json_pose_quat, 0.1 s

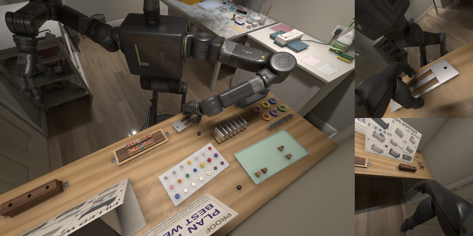R 317 -399 241, 0 0 -100, 100 0 0, 96, tips 15 -12 123, 21 106 124, 4 106 125, -13 107 122, -28 104 102. L 212 219 26, -2 -2 -100, 67 74 -2, 70, tips 15 -4 124, 24 -89 125, 6 -90 125, -10 -40 66, -21 -39 60. Base. Camera 721 218 694, -58 -9 -81, -15 99 0
{"right": {"position": [0.317, -0.399, 0.241], "rotation": [0.001, -0.707, -0.707, 0.001], "gripper": 0.096, "thumb": [0.015, -0.012, 0.123], "index": [0.021, 0.106, 0.124], "middle": [0.004, 0.106, 0.125], "ring": [-0.013, 0.107, 0.122], "little": [-0.028, 0.104, 0.102]}, "left": {"position": [0.212, 0.219, 0.026], "rotation": [0.004, -0.361, -0.932, 0.012], "gripper": 0.070, "thumb": [0.015, -0.004, 0.124], "index": [0.024, -0.089, 0.125], "middle": [0.006, -0.090, 0.125], "ring": [-0.010, -0.040, 0.066], "little": [-0.021, -0.039, 0.060]}, "base": [0.000, 0.000, 0.000]}

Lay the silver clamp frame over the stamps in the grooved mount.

{"right": {"position": [0.317, -0.399, 0.242]}, "left": {"position": [0.212, 0.220, 0.018], "rotation": [0.003, -0.361, -0.932, 0.012], "gripper": 0.071, "middle": [0.006, -0.089, 0.125]}}
